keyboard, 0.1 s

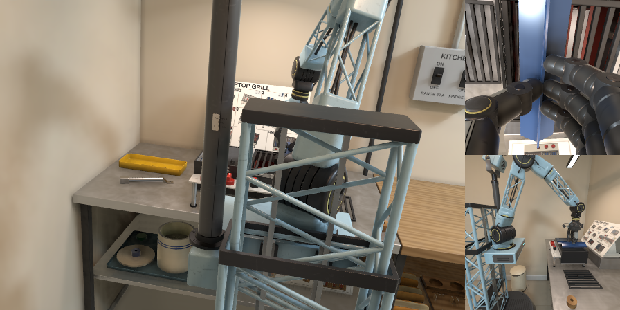R 241 453 1442, -9 100 3, -98 -9 16, 0, tips 0 -11 175, 30 10 178, 0 9 178, -30 9 178. Base. Camera 671, 3 33 94, 100 -8 0

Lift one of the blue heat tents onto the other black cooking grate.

> d2 f7
